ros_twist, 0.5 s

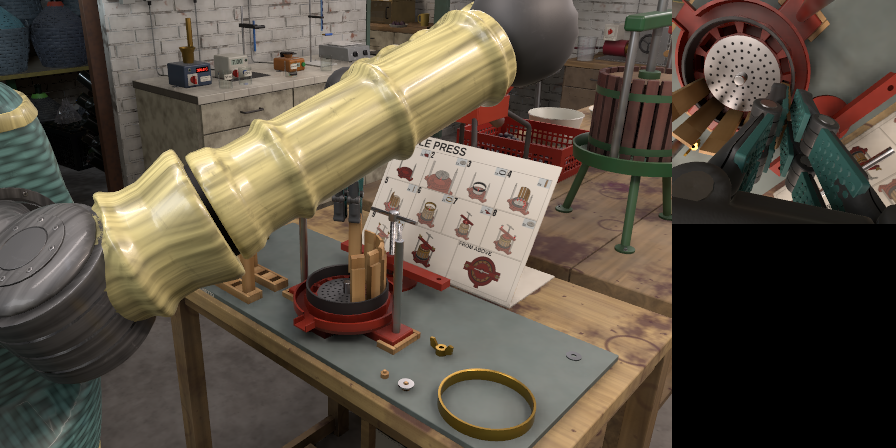R 737 -102 205, 0 0 -100, 95 31 0, 6. Base. Camera -211 -692 652, 77 50 -39, 55 -84 0

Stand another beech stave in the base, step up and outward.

twist: {linear: {x: 0.004, y: 0.000, z: -0.054}, angular: {x: -0.01, y: 0.01, z: 0.00}}
gripper: {position: 0.000}
cmd_vel: {linear: {x: 0.000, y: 0.000}, angular: {z: 0.000}}
